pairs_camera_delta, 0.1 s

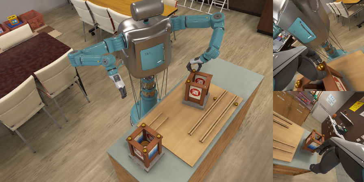R -91 12 1304, 10 68 72, 42 63 -65, 46, tips 15 16 124, 21 77 125, 5 77 125. L 428 -155 1533, 11 68 73, 91 23 -35, 33, tips 15 -23 124, 24 -71 125, 7 -71 125. Base. Camera 2101, -10 -68 -73

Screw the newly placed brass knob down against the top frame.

R: position x=+0 y=+0 z=+0 grip=+1 thumb thumb_x=+0 thumb_y=-1 thumb_z=+0 index index_x=+0 index_y=+0 index_z=+0 middle middle_x=+0 middle_y=+0 middle_z=+0 | L: position x=+0 y=-1 z=+1 rotation rx=-2.6 ry=-18.7 rz=-19.9 grip=-1 thumb thumb_x=+0 thumb_y=-1 thumb_z=+0 index index_x=-1 index_y=+1 index_z=+0 middle middle_x=+0 middle_y=+0 middle_z=+0 | base forward=+0 left=+0 turn_left=+0.0
